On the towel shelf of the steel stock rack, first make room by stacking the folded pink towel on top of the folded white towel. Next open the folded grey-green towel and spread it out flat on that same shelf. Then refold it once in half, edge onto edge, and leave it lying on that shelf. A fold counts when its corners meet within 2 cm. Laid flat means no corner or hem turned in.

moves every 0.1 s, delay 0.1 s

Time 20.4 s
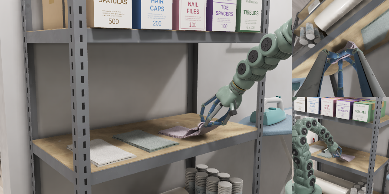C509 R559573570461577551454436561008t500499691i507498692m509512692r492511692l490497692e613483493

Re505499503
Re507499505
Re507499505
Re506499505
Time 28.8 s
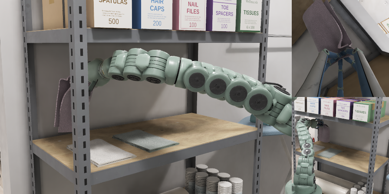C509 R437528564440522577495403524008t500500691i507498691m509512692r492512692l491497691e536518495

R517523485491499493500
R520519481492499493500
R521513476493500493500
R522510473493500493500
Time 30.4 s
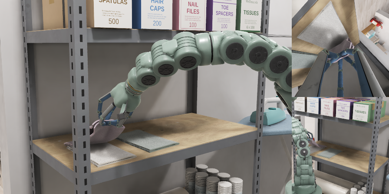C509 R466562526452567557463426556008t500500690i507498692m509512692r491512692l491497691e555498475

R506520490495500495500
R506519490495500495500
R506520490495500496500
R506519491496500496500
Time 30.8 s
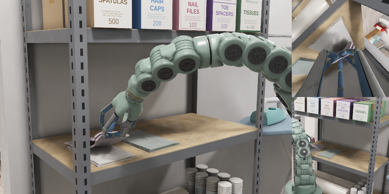C509 R469571521457574552458433561008t500500690i507498692m509512692r491512692l491497691e553499475

R505516492496500496500
R504512494
R503507497498500499500
hold
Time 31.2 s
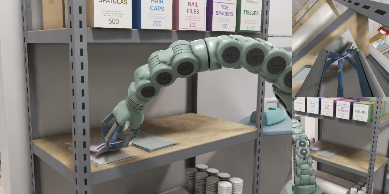C509 R472579517461578548455438564007t500500690i507498692m509512692r491512692l491497691e552501475

hold
hold
hold
R499498500
R500497500t500521487i466511478m478469480r523468479l533511480
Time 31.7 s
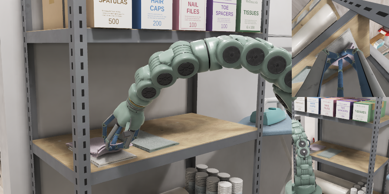C509 R472579517461579548455439565007t500500690i507498692m509512692r491512692l491497691e552501475

R501497499t500494497i494502493m494491493r507491492l506502493
R502496498t500469501i522493499m509513499r490513499l479493500
R504496494t500470502i529490501m513518501r486519500l472491501
R507497491t500470503i532490502m514519502r485520502l470490503
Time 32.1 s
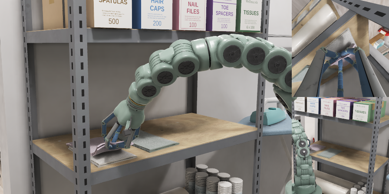C509 R472578516461579548455439565019t500490689i511497689m511515690r489515690l488496689e553500475

R509496487t500488501i514495501m507510501r493510501l487496501
R511493486t500495500i502499500m501502500r499502500l498499500
R510485488i497501500r501498500l503501500
R509478494501499499500
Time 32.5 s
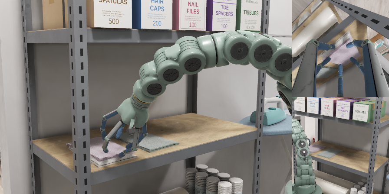C509 R476575511460579547455438565067t500462692i539487691m524532691r476533692l461487692e557497471

R508481504502496497500e508488507
R509490512503493494500e506490514
R510499521505490491500
R511503526506488490500
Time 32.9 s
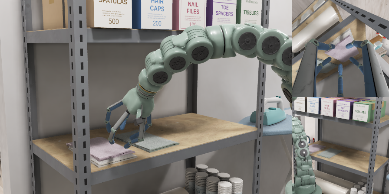C509 R480568512461579547449439560065t500462691i537488691m523532691r477531691l464488692e561492473

R512506529506487490500
R511506529506487490500
R511505528506487490500
R511506528506487490500
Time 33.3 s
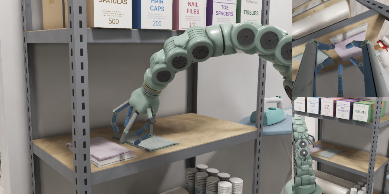C509 R485570524464581547430443543065t500462691i537488691m523532691r477531691l464488692e563491481

R512506529506487490500
R512506529506487490500
R512506528506487490500
R512506528506487490500
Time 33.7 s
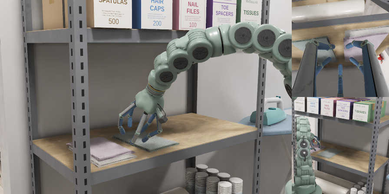C509 R490573536467582547415452523065t500462691i537488691m523532691r477531691l464488692e565491490

R510507524506489492500
R507509518504492494500
R503511510502495496500
R501513504
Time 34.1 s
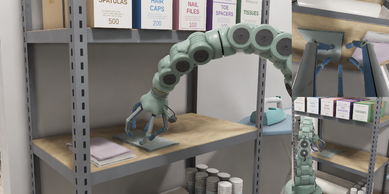C509 R495577546469582548408462505065t500462691i537488691m523532691r477531691l464488692e566492497

R501513500501500500500
R501512500
R501508500
hold
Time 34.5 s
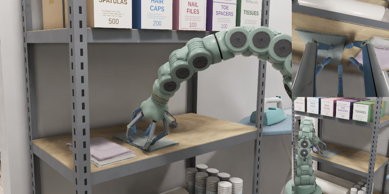C509 R495582548470582549407463503065t500462691i537488691m523532691r477531691l464488692e565494498

hold
hold
R499501500
R499502500t500498501
hold
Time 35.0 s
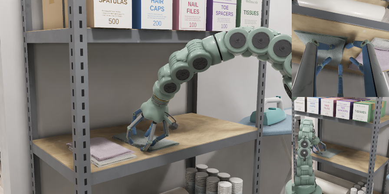C509 R495583548470582548407463503064t500463691i537488691m523532691r477531691l464488692e565495498

R500502500
Rt500498500
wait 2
R502497501
R505494502500501500500
R506495503t500497501
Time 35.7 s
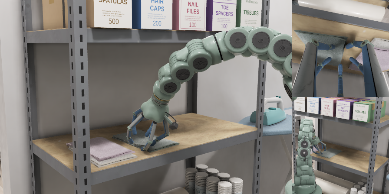C509 R496582548470582548407464504065t500462691i536488691m523532691r477531691l464488692e565495498

R505498503t500499500
R505500504t500501500
R505499505
R503497504501501499500
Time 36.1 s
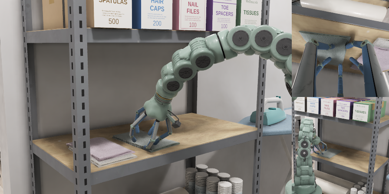C509 R498581549470582549407464504065t500461692i536488691m523532691r477531691l464488692e567493498

R501495501502500497500
R500495499504500496500
R501495500505500495500
R500495500505500495500
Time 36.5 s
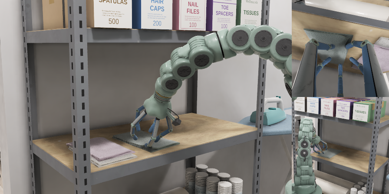C509 R499579550474581552406467503065t500461692i536488691m523532691r477531691l464488692e566493497

R500494500505500495500
R501494500505500495500
R501495500505501495500
R501495501505501496500
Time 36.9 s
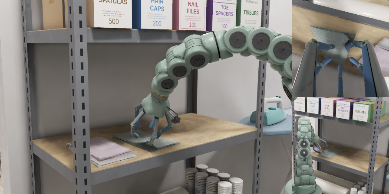C509 R500577551480579558403474501065t500461692i536488691m523532691r477531691l464488692e563494493

R501496501504500496500
R504499503501500498500
R505503504499500501500
R506505505495500505500
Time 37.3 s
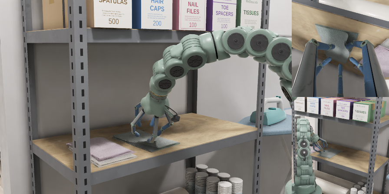C509 R501575551482578560403478500065t500461692i536488691m523532691r477531691l464488692e561494491

R506507506492500508500
R506507507490500511500
R508507506489500512500
R507507506489500511500e529496531
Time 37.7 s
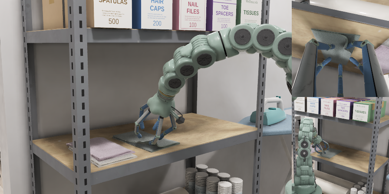C509 R503579553472581551406466504065t500462692i536488691m523532691r477531691l464488692e568492498

R506507505490499510500e525499530
R503504502493499506500
hold
R500501500
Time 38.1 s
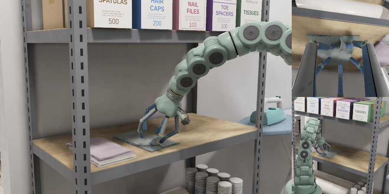C509 R504581554462583542411455508065t500461692i536488691m523531691r477531691l464488692e578491508

hold
hold
hold
R500501498t500505500i496501500m497496500r503496500l505502500
R501502497
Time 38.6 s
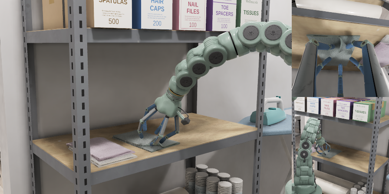C509 R505581555463583541411456508065t500462692i536488691m523531691r477531691l464488692e579491509

R501503497t500505500i496501500m497496500r503496500l505502500
R501503497t500505500i496501500m497496500r503496500l505502500
R501503496t500505500i496501500m497496500r503496500l505502500
R502502496t500505500i496501500m497496500r503496500l505502500
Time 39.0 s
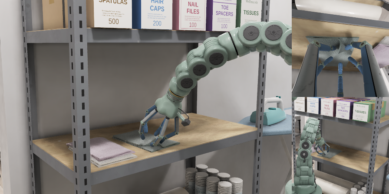C509 R505582553463583541411456508052t500468692i531490691m519526691r481526691l470490692e578491508

R502502497t500505500i496501500m497496500r503496500l505502500
R501503497t500505500i496501500m497496500r503496500l505502500
R501503497t500505500i496501500m497496500r503496500l505502500
R501502497t500505500i497501501m497496500r503496500l505502500
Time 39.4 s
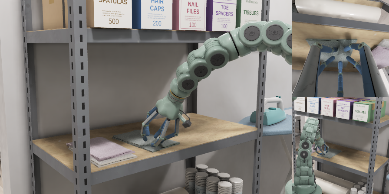C509 R505583552463583541411456508038t500475692i525492691m515521691r485521691l477492692e578491507

R501502497t500505500i497501501m497496500r503496500l505502500
R500502497t500505500i496501501m497496500r503496500l505502500
R501502497t500505500i496501500m497496500r503496500l505502500
R501502497t500505500i496501500m497496500r503496500l505502500
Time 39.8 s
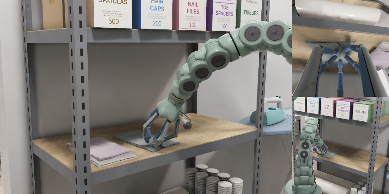C509 R506584550463583541411456508026t500482691i519494691m512516691r489516691l483495692e578491505

R501502497t500505500i496501500m497496500r503496500l505502500
Rt500505500i496501500m497496500r503496500l505502500
Rt500505500i496501500m497496500r503496500l505502500
R500498500t500506500i496501500m497496500r503496500l505502500
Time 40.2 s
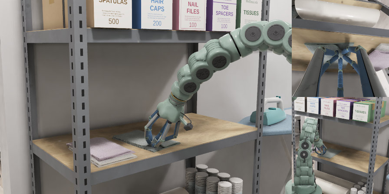C509 R506584549463583541411456508013t500488692i514495691m508511691r492511691l490497692e578491504

R500492502500502501500t500506500i495502500m497496500r503496500l505502500
R500486504499503502500t500507499i495502500m497496500r503495500l506502500
R501480506498504502500t500504498i493502499m497496500r504494499l507502499
R503476508498504502500i492503499m496495499r505493499l508503498
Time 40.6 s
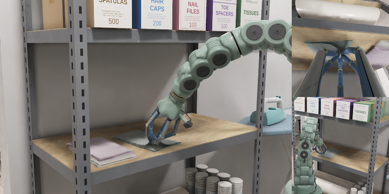C509 R506581550462583542411455510006t500490693i513496693m505507692r494508693l493498693e580490505

R508473510498503502500i496501498m495494499r505492498
R514471514498502502500m495493499r503496498
R521471519t500503499m497495498l506502497
R525474522500501501500t500515494i479507491m488483490r514481489l522507489
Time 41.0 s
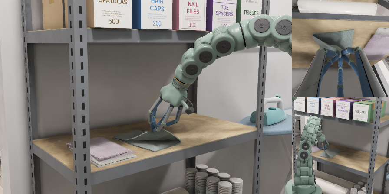C509 R510570554461583541414452515005t500490693i513496693m504506694r495507694l493498694e587485509

R528478524500501502500t500526487i464512481m478470479r523468479l537512478
R530483524500500502500t500535481i453515471m471461469r530459469l548516468
R523490519
R515494512t500532482
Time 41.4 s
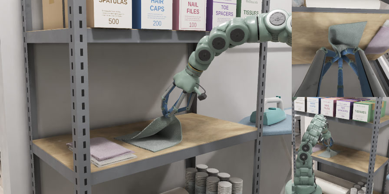C509 R521560564459582540415450516002t500493691i510497691m504506693r495506693l494498693e601482515

R507497506501501500500
hold
hold
hold
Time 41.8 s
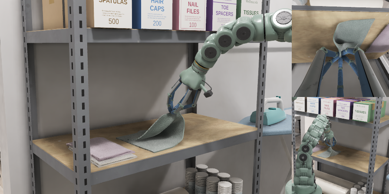C509 R525558567459581541415449516002t500494691i509497691m504506693r496506693l494498693e605482516

hold
hold
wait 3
R505501503499502501500
R511503506499505501500
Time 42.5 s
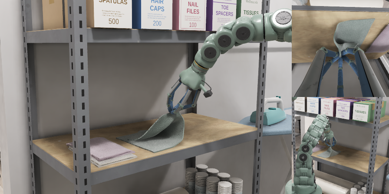C509 R525558567459581541415449516002t500494691i509497691m504506693r496506693l494498693e605482516

R520506511498509503500e514502503
R527510515497512504500
R530513518496513505500
R527514518496514505500i456514473
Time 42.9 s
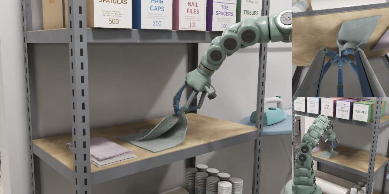C509 R534561572461581544420446528001t500494691i509497691m504505693r495506693l494498693e610483517

R525516517495514506500
R522518515494514507500
R520518516493514507500t500531483
R519519515493514507500
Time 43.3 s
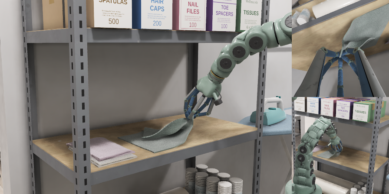C509 R544568579462581546433442547001t500494691i509497691m504505693r495506693l494498693e616484519

R516521513493514508500
R514523511494514507500
R510521509495511506500
R508518506496508505500
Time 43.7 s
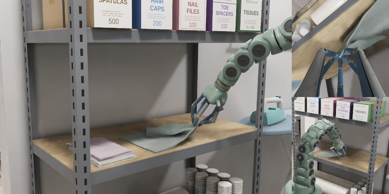C509 R551577585463581546452441565001t500494690i508497691m504505693r495506693l494498693e617487522

R505514504497506504500
R503511502498504502500
R502506501
hold
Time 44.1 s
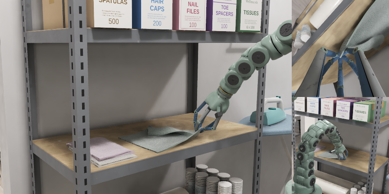C509 R554584587463581545461442572001t500494690i508497691m504505693r495506693l494498693e616489524

R500500500
hold
hold
hold
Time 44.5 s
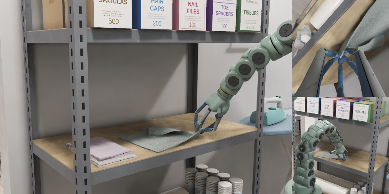C509 R554584587463581545462442572001t500494690i508497691m504505693r495506693l494498693e616490524

hold
R500499501t500522488i466511480m478470476r523468476l538512476
R501498502t500498497i493502494m496495491r505493491l507502491
R503497503t500480500i521493500m514519498r487518498l477493498
R505497504t500469502i527491501m518525499r482525500l468490500
R507497505t500469502i527491502m519527502r481525502l468490502
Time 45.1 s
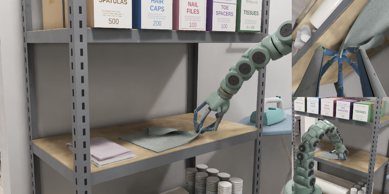C509 R555583588463581545462442572010t500488689i514496690m506509689r494509689l492497689e617490525

R508496506t500487501i512496501m508512501r492511501l487496501
R509495507501500500500t500498500i502499500m502502500
R507492505503497499500t500502500m499498500r501499500
R505488502506494499500l501500500
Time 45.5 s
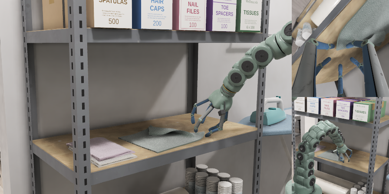C509 R558581591462581546462442571067t500460691i538488692m524532691r477532692l462488692e621490526

R502484500510492499500t500501500
R499482498511490498500
R490483494509488495500
R482486491506487492500
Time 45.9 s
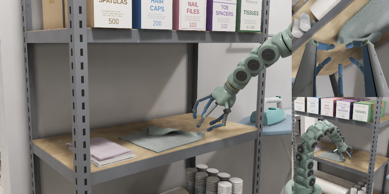C509 R559575591459575551453434559065t500462691i537488691m523531691r477531691l463488692e625488521

R474488486505486490500e490498501
R472490484505486490500
R470490483505487490500
R470490484505487490500
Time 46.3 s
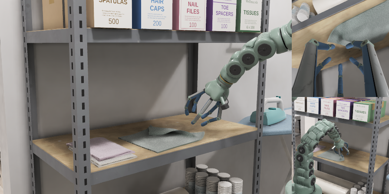C509 R549569586459577549434438542065t500462691i537488691m523531691r477531691l463488692e621487521

R471491484505487490500
R471492484504487490500
R470494484504488491500
R468498483504490493500
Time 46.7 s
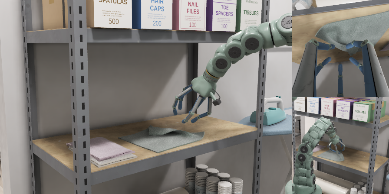C509 R537565579461580546418447523065t500462691i537488691m523531691r477531691l463488692e611485520

R464502482503495496500
R459506481501498499500
R459510480
R463509483
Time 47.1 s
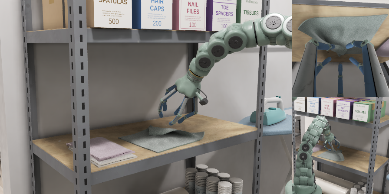C509 R521566571463581545413453514065t500462691i537488691m523531691r477531691l463488692e596485516

R473507487
R483506492
R493501496
R498500499
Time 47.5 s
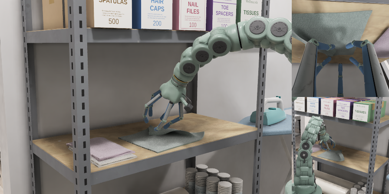C509 R509569565463581546413453514065t500462691i537488691m523531691r477531691l463488692e584487512

hold
hold
hold
hold
R505500503503500497500t500494500i505498500m503505500r497504500l495498500
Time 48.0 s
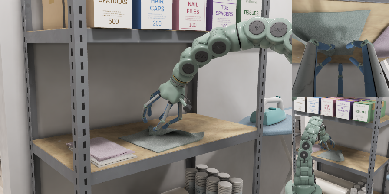C509 R508569565462581545413452513065t500462691i537488691m523531691r477531691l463488692e584488512

R511501507506500494500t500488500i510497500m507509500r493509500l490497500
R517501510509501492500t500484500i515495500m509513500r491513500l485495500e497499492
R522501513511501489500t500484500i516495500m510514500r490514500l484495500e495500488
R524501515513501488500t500489500e491501484
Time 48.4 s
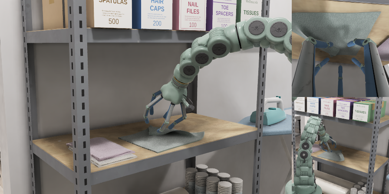C509 R513570568469579552410458510087t500450691i547485691m529540691r471540692l453485692e583487510

R524502516513501488500i506498500
R522503515513502488500l498499500
R520505514512502488500
R513510513507501493500
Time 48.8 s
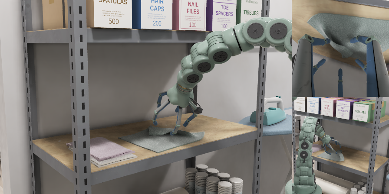C509 R524570575483572567404473505109t500439691i558481692m536549691r464549692l443481692e579488503

R507513513503500498500
R500512515
R497507517
R495503519
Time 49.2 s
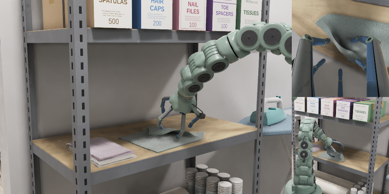C509 R528574582488568572402479504109t500439691i558481692m536549691r464549692l442481692e576492502

R493500520500500500500
R493499521
R495499522
R497495524
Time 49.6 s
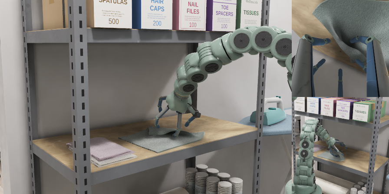C509 R525575590488569571402479504109t500439691i558481692m536549691r464549692l442481692e573494510

R498491526
R500490527
R500490529
R501494532502499501500
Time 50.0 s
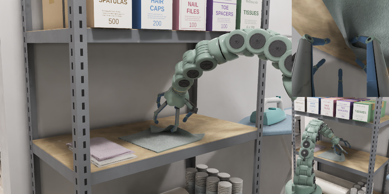C509 R525572601488569571402479504109t500439691i558481692m536549691r464549692l442481692e573495518

R502499534504498502500
R503500535504498503500
R504501534503498503500
R502504533501499501500
